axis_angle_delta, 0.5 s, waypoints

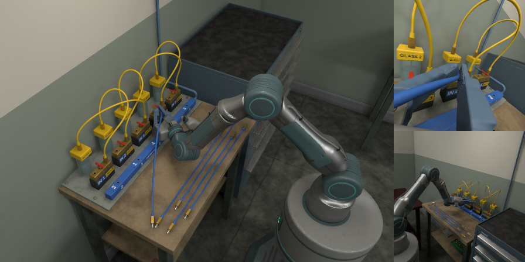R 755 -31 129, 81 -58 1, -58 -81 0, 4. Base. Camera 175 866 1051, 30 -65 -70, -90 -44 3

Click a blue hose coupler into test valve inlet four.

position: -5.5 1.7 0.9; rotation: -0.60 0.78 -0.19 17.1; gripper: 0.0
base: 0.0 0.0 0.0
